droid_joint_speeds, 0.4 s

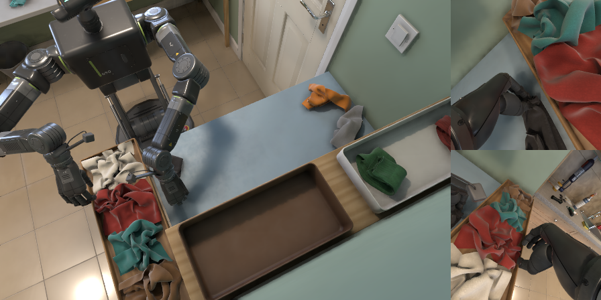R joints 100 50 -71 108 -118 91 -119, 556 -227 161, 3 0 -100, 99 -13 3, 30, tips 15 24 124, 21 69 125, 4 69 125, -12 70 122, -28 72 110. L joints 111 5 -114 60 88 -60 59, 653 1 25, -17 0 -99, -99 0 17, 0, tips 15 -38 126, 21 -51 126, 5 -53 126, -13 -47 122, -27 -49 109. Torso joints 190. Base. Camera 977 85 1043, -37 15 -92, 44 90 -3

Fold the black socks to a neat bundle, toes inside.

[0.00, 0.00, 0.00, 0.00, 0.00, 0.00, 0.00, 0.69, 0.000, 0.000, 0.000, 0.000, 0.000, 0.000, 0.000, 0.000, 0.000, 0.000, 0.000, 0.000, 0.000, 0.000, 0.000, 0.20, 0.11, -0.11, 0.40, -0.19, 0.13, 0.32, 1.00, 0.000, 0.000, 0.000, 0.000, 0.000, 0.000, 0.000, 0.000, 0.000, 0.000, 0.000, 0.000, 0.000, 0.000, 0.000, 0.000, 0.000, 0.000, 0.000]
